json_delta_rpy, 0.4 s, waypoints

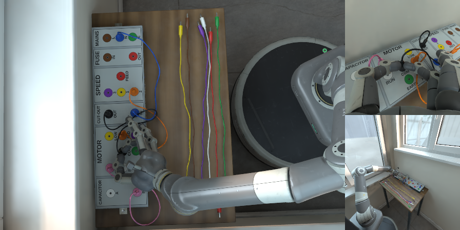R 747 -97 76, 43 -67 -60, -82 -58 5, 5, tips 0 -16 159, 30 94 177, 0 12 161, -30 94 176. Base. Camera 614 12 1373, -4 -11 -99, -90 43 -1

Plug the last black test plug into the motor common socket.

{"arm": {"position": {"x": -2.6, "y": -1.7, "z": -6.4}, "rotation": {"roll": -1.2, "pitch": 2.4, "yaw": 0.0}, "grip": 0.00, "thumb": {"thumb_x": 0.0, "thumb_y": 14.5, "thumb_z": -8.6}, "index": {"index_x": 0.0, "index_y": -0.9, "index_z": 0.3}, "middle": {"middle_x": 0.0, "middle_y": -23.0, "middle_z": -15.0}, "ring": {"ring_x": 0.0, "ring_y": 0.1, "ring_z": -0.1}}}
